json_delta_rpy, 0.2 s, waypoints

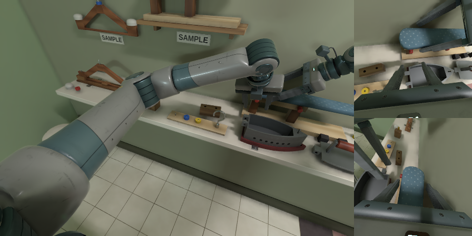R 831 -95 960, 18 70 -69, 98 -5 21, 93. L 724 -44 945, 50 -18 -85, -4 -98 18, 61. Base. Camera 135 32 1322, 70 30 -65, 39 -92 0

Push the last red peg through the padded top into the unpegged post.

{"right": {"position": {"x": -1.0, "y": -4.6, "z": 22.4}, "rotation": {"roll": -0.1, "pitch": 0.2, "yaw": 0.0}}, "left": {"position": {"x": -31.2, "y": 5.6, "z": 24.8}, "rotation": {"roll": 0.1, "pitch": 0.4, "yaw": -0.1}, "grip": 0.50}, "base": {"forward": -0.1, "left": 0.0, "turn_left": 0.0}}
